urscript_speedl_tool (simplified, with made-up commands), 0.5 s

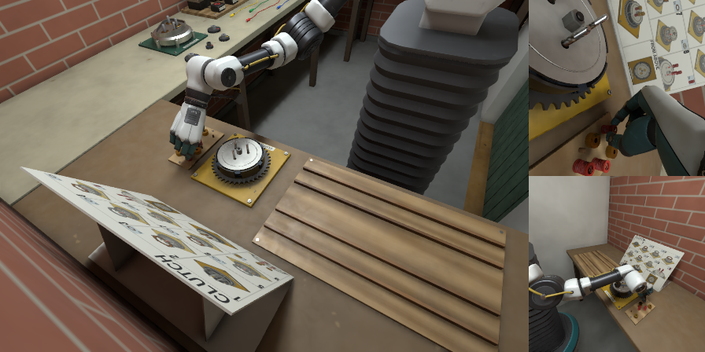R -244 529 543, -42 91 1, -2 0 -100, 3, tips 14 34 124, 16 59 126, 7 44 70, -9 41 62, -21 39 56. Base. Camera 558, -4 76 65, 100 6 0

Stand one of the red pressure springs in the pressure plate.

speedl(in_tool([-0.014, 0.003, -0.054, -0.02, 0.00, -0.03]), a=5)
rq_move(255)
set_thumb([0.000, 0.000, 0.000])
set_index([0.000, 0.000, 0.000])
set_middle([0.000, 0.000, -0.003])
set_ring([-0.002, 0.002, -0.001])
set_little([-0.001, 0.002, -0.002])
set_base([0.000, 0.000, 0.000])
